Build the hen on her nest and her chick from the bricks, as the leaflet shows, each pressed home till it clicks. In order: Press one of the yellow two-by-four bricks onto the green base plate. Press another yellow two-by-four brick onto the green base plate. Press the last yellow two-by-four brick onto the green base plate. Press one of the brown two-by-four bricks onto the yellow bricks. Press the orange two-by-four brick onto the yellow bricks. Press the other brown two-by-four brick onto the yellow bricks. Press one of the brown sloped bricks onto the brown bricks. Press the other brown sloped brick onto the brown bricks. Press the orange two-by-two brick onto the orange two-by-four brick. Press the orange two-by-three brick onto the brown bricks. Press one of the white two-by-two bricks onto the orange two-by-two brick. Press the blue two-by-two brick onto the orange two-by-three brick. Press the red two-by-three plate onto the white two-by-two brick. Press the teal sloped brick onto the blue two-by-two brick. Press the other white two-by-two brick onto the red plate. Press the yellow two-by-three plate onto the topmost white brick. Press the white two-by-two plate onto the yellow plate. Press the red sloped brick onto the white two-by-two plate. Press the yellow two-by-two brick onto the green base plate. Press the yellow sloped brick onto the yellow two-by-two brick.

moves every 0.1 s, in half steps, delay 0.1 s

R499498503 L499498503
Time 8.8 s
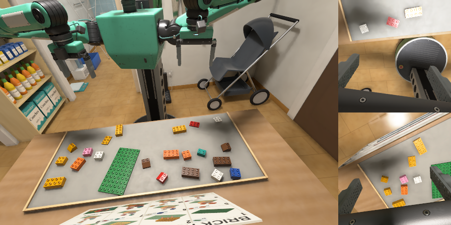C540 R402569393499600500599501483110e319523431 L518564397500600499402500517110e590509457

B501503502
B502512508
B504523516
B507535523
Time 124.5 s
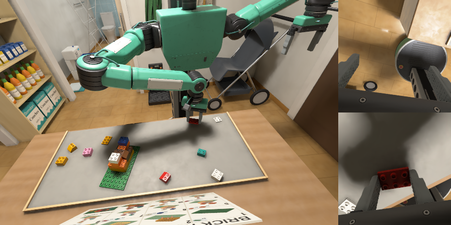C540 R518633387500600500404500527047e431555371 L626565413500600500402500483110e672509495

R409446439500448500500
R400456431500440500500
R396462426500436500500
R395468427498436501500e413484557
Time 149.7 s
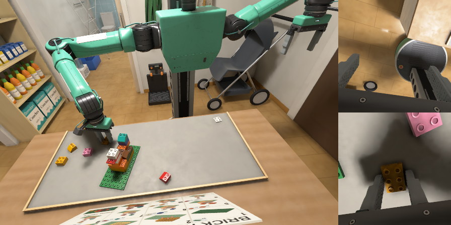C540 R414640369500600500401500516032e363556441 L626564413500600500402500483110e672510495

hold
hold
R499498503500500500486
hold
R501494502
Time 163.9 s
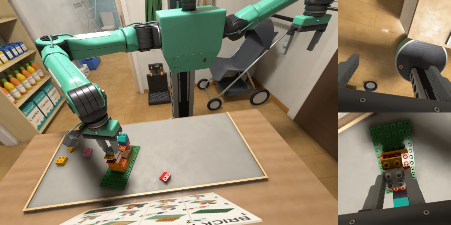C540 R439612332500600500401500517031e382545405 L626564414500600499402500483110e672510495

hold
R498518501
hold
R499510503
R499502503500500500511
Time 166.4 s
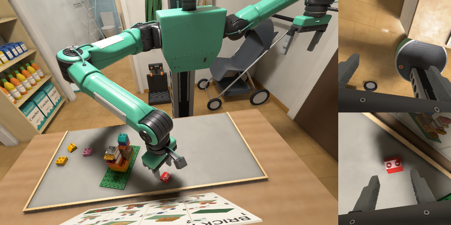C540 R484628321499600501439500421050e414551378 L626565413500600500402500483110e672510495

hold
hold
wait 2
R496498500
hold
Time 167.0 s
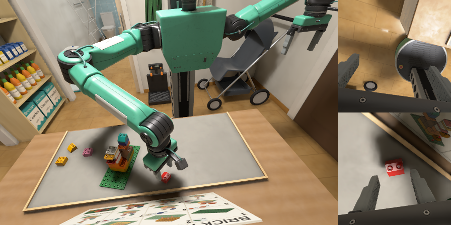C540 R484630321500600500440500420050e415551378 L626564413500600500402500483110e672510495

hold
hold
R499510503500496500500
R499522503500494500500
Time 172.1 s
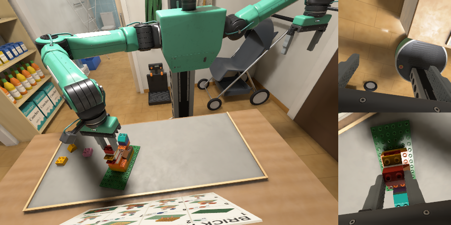C540 R439608332500600500401500516030e382545405 L626564414500600499402500483110e672509495

R499500503
hold
hold
R500492504
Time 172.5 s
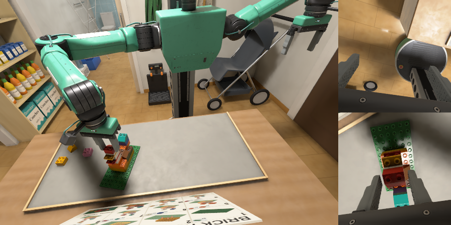C540 R439609332500600501401500516042e382545405 L626564413500600500402500483110e672509495

R498476504e503486498
R492458503498500501508
R464450506494498502500
R429458512489496502500
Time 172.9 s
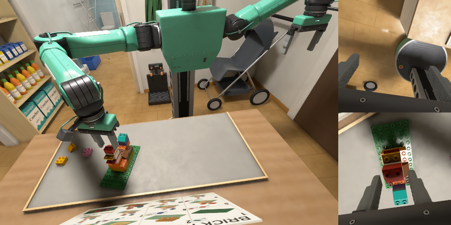C540 R439604332500600500401500516042e382542406 L626564413500600500402500483110e672509495

R396482516487494501500
R381506518484494501500
R375526520482494502500
R377538519483494503500
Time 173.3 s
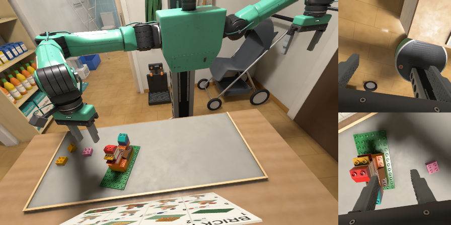C540 R423600335499600492401500513050e372546420 L626564414500600500402500483110e672509495

R383546517483494503500
R388552517483494503500
R393558518485494502500
R402562517487494501500
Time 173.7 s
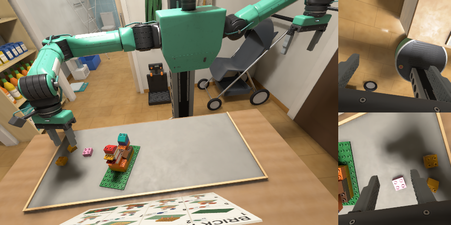C540 R394610338499598479400500508050e364552438 L626564413500600500402500483110e672509495

R421562514488496500500
R440558510491498501500
R464552506494498502500
R482542505
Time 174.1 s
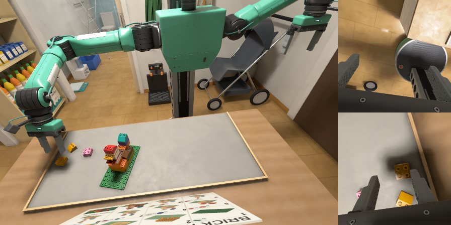C540 R377623341499596471400501504050e362555447 L626564413500600500402500483110e672509495

R493524504498500501500
hold
R501498502
hold
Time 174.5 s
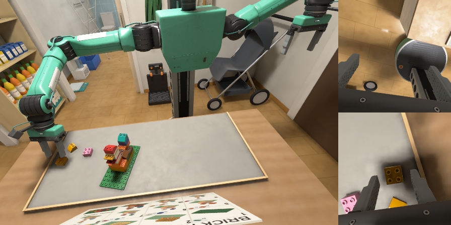C540 R374630342499595470400500504050e361555448 L626564413500600500402500483110e672509495

hold
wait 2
R504496502
hold
hold
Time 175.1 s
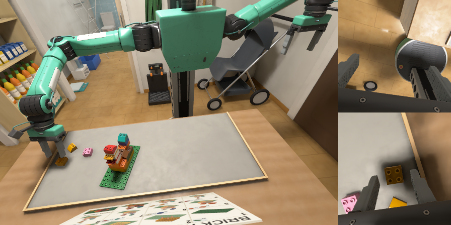C540 R374629342499595470400500504050e361555447 L626564413500600500402500483110e672509495

R501498502
hold
R501504502
R502516503
R504528502
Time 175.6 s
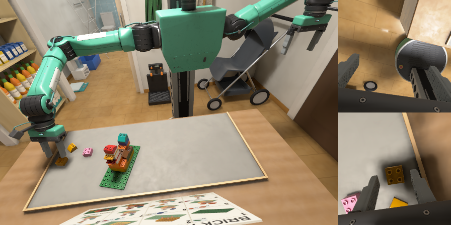C540 R375630342499595470400500504050e362555447 L626564413500600500402500483110e672509495

R502536503
R501532502
R501520502
R501508502498500501468
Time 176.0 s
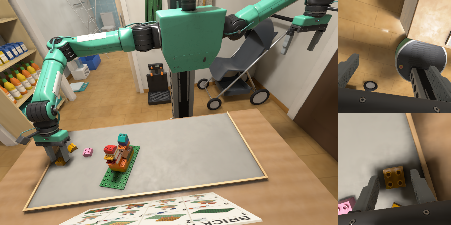C540 R375637342499595470400500504050e362556446 L626564413500600500402500483110e672509495

hold
hold
hold
R501488502
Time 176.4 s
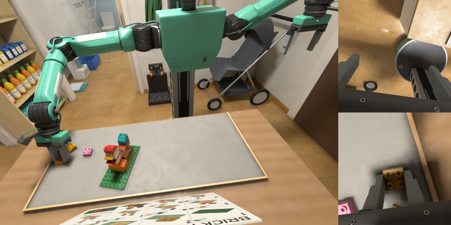C540 R375638342498595469400500504030e362556445 L626564413500600500402500483110e672509495

R501466502
R518454495500486500500
R546458483500466500500
R572470468500446500500
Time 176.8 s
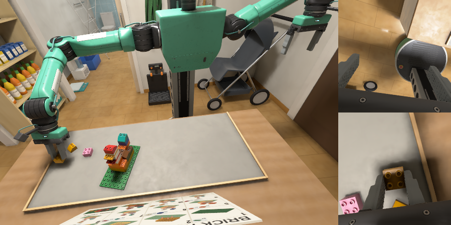C540 R376633341500595469400500500030e362555446 L626564413501600500402500483110e672509495

R588478459500434500500
R594486457500428500500e519486433 Le498498497
R595488459500428500500e524482426
R595488459498428501500e531484421
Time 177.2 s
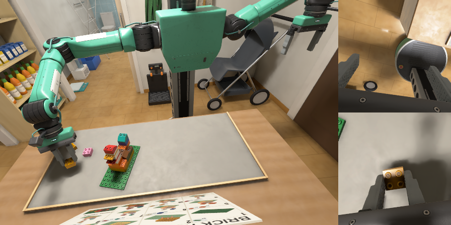C540 R396628332515595474413500450030e365554436 L626564413501600500402500483110e672509495

R595498463500428500500e536490418
R591500464499430498500e540494418
R585502465499434498500e544496420
R575504469498442501500
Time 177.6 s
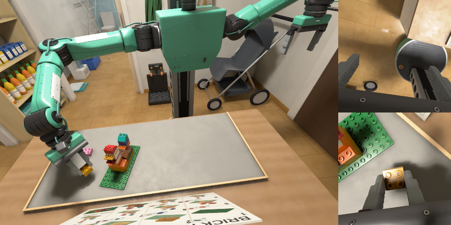C540 R415628324527595485449501414030e372551419 L626564413500600500402500483110e672509495

R563508477498450501500
R549514483498462501500
R531520490500476500500
R516516495500488500500
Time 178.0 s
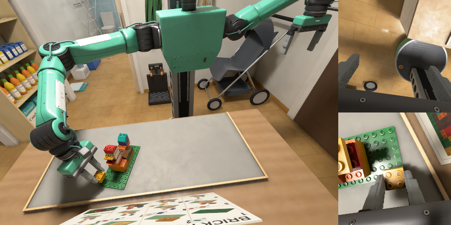C540 R427631318530595494480500402030e380552407 L626564413500600500402500483110e672509495

R506506498
hold
R499498503
hold
hold
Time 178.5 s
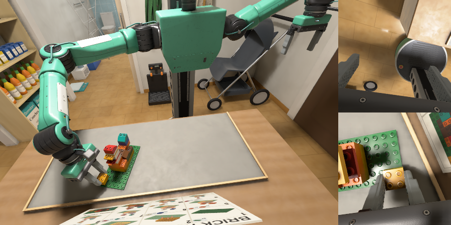C540 R428633318530595495484500401030e382553404 L626564413500600500402500483110e672509495

hold
R497498502
hold
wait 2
R506508501
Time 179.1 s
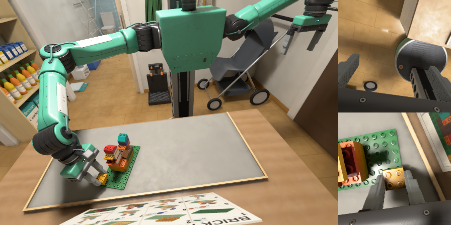C540 R428633318530595495484500401030e382553404 L626564413500600500402500483110e672509495

R508516502500498500500
R507516503
R501508502
R498504504
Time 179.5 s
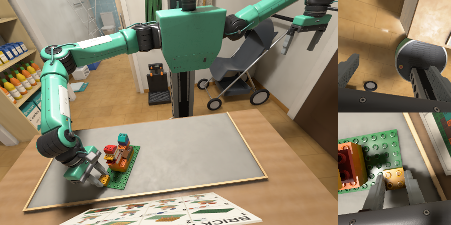C540 R429636318530595496484500401030e382554403 L626564413500600500402500483110e672509495

R493502504
R498502504
R504500502
R500500504
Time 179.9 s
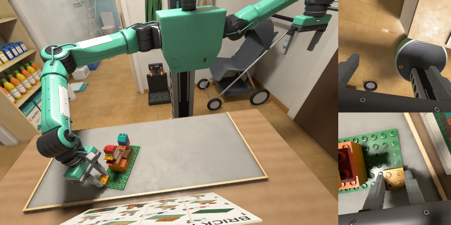C540 R429636318530595495484500401030e382554404 L626564413500600500402500483110e672509495

R496502505
R498512504
R499522503
R501522502
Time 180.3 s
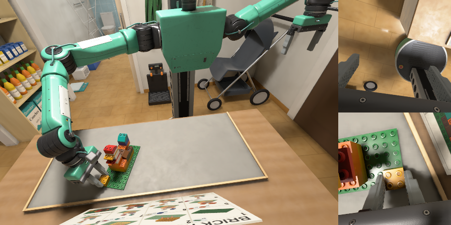C540 R429637318531595495484500401030e382554404 L626564414500600499402500483110e672509495

hold
R499520503
hold
R499518503
R499510503
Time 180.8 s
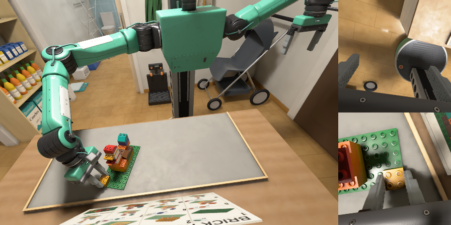C540 R429637318531595495484500401030e383555403 L626564414500600499402500483110e672509495

R499502503500500500512
R499500503
hold
hold
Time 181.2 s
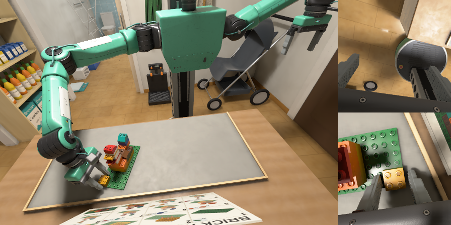C540 R429637318531595496484501401042e382555404 L626564413500600500402500483110e672509495

R499492503
R499476503
R498456504498502501508e498478504
R484444512500518504500e483476522
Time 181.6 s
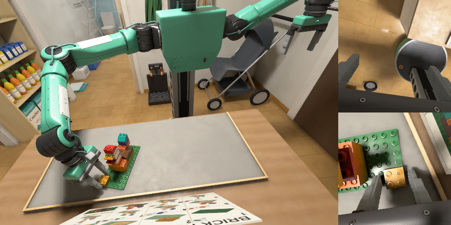C540 R429635318531595495484500401042e382554404 L626564413500600500402500483110e672509495

R467444526502538506500e471480540
R449460539504556507500e463484554
R436474545505566508500
R434486549507572507500
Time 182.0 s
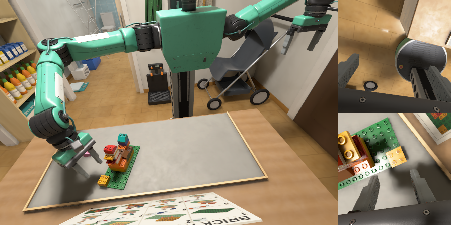C540 R421625324523597488454500411050e376549413 L626564414500600500402500483110e672509495

R432492550507574507500
R435496551510574508500
R433498552511572507500
R433500552510572505500
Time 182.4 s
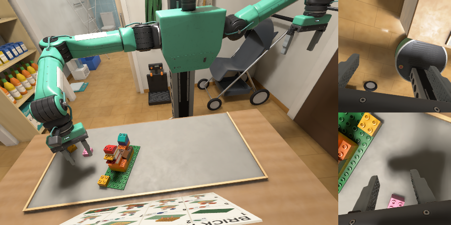C540 R408623333511598485419500442050e368550426 L626564413500600500402500483110e672509495

R434502553511574502500
R437504554513574501500
R435508555513572501500
R439510553512570500500
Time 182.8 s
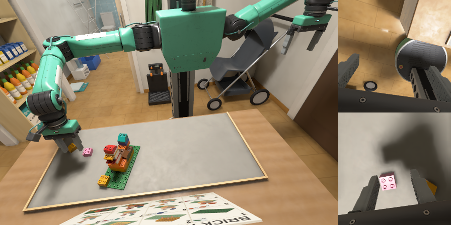C540 R392624345500600490400500498050e364553436 L626564413500600500402500483110e672509495

R442510551511568498500
R450510544510560496500
R458512538508550497500
R469516529505538497500
